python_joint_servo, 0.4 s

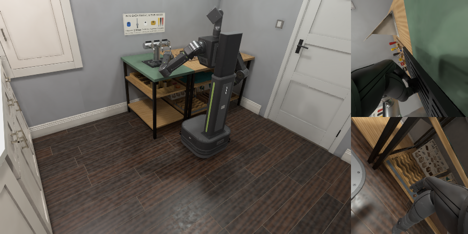R joints -40 13 0 84 0 -12 0, 163 -301 421, -7 -18 -98, 99 13 -10, 81, tips 13 -10 103, 18 89 104, 3 90 105, -11 90 102, -24 88 86. L joints 28 44 -37 112 55 -40 -74, 563 129 837, 86 -4 -51, 7 100 3, 0, tips 13 -30 103, 14 -48 106, 5 -38 52, -9 -36 47, -18 -35 43. Torso joints 622. Base. Camera -1212 1357 1515, 66 -51 -55, -58 -81 5
right.servo_j([-0.700, 0.230, 0.000, 1.463, 0.004, -0.202, 0.000])
right.gripper.move(0.081)
right.move_thumb(0.013, -0.010, 0.103)
right.move_index(0.018, 0.089, 0.104)
right.move_middle(0.003, 0.090, 0.105)
right.move_ring(-0.011, 0.090, 0.102)
right.move_little(-0.024, 0.088, 0.086)
left.servo_j([0.483, 0.766, -0.639, 1.958, 0.955, -0.691, -1.291])
left.gripper.move(0.000)
left.move_thumb(0.013, -0.030, 0.103)
left.move_index(0.014, -0.048, 0.106)
left.move_middle(0.005, -0.038, 0.052)
left.move_ring(-0.009, -0.036, 0.047)
left.move_little(-0.018, -0.035, 0.043)
torso.move(0.622)
base.move(0.000, 0.000, 0.000)

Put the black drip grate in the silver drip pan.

right.servo_j([-0.700, 0.230, -0.001, 1.462, 0.005, -0.201, 0.000])
left.servo_j([0.606, 0.684, -0.697, 1.741, 1.063, -0.635, -1.459])
left.move_thumb(0.017, -0.064, 0.083)
left.move_index(0.022, -0.009, 0.077)
left.move_middle(0.005, -0.037, 0.053)
